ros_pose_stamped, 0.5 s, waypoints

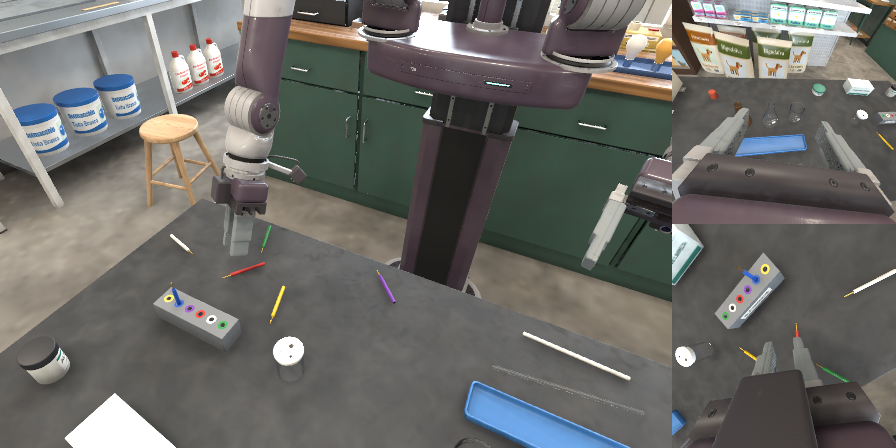R 581 -239 82, 37 -3 -93, -52 -84 -18, 27. L 560 294 249, 85 -17 -49, -22 -98 -4, 94. Camera 941 133 542, -68 -34 -65, -46 89 1
right_pose: {position: {x: 0.5815, y: -0.2393, z: 0.0818}, orientation: {x: -0.940, y: 0.284, z: -0.186, w: 0.038}}
right_gripper: {position: 0.0273}
left_pose: {position: {x: 0.5603, y: 0.2936, z: 0.2490}, orientation: {x: 0.858, y: -0.103, z: 0.501, w: 0.039}}
left_gripper: {position: 0.0940}

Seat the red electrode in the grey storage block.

right_pose: {position: {x: 0.5770, y: -0.2426, z: 0.0439}, orientation: {x: -0.947, y: 0.305, z: -0.093, w: -0.032}}
left_pose: {position: {x: 0.5605, y: 0.2936, z: 0.2489}, orientation: {x: 0.858, y: -0.103, z: 0.501, w: 0.039}}
